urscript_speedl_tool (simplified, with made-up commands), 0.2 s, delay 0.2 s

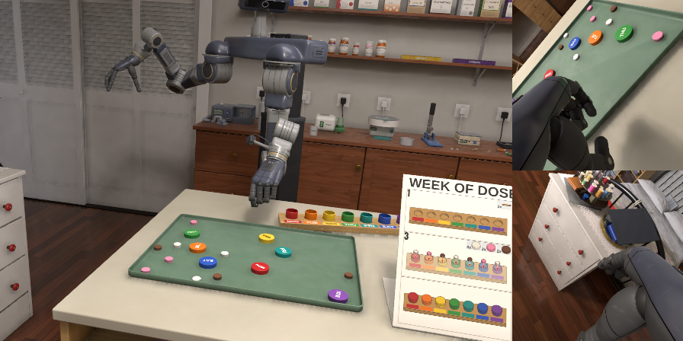R -524 190 1760, 0 100 0, -94 0 -35, 96, tips 15 -12 123, 21 106 124, 4 106 125, -13 107 122, -28 104 102. L 41 434 1167, 0 100 0, 44 0 90, 17, tips 17 -25 107, 17 -69 108, 6 -44 74, -10 -40 66, -22 -39 60. Base. Camera 1290, 2 27 96, 100 -7 0

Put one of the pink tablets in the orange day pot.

right: speedl(in_tool([0.000, 0.000, 0.000, 0.00, 0.00, 0.00]), a=5)
right: rq_move(0)
right: set_thumb([0.000, 0.000, 0.000])
right: set_index([0.000, 0.000, 0.000])
right: set_middle([0.000, 0.000, 0.000])
right: set_ring([0.000, 0.000, 0.000])
right: set_little([0.000, 0.000, 0.000])
left: speedl(in_tool([0.094, -0.095, 0.000, 0.02, 0.02, 0.72]), a=5)
left: rq_move(212)
left: set_thumb([0.000, 0.000, 0.000])
left: set_index([0.000, 0.000, 0.000])
left: set_middle([0.000, 0.000, 0.000])
left: set_ring([0.000, 0.000, 0.000])
left: set_little([0.000, 0.000, 0.000])
set_base([0.000, 0.000, 0.00])
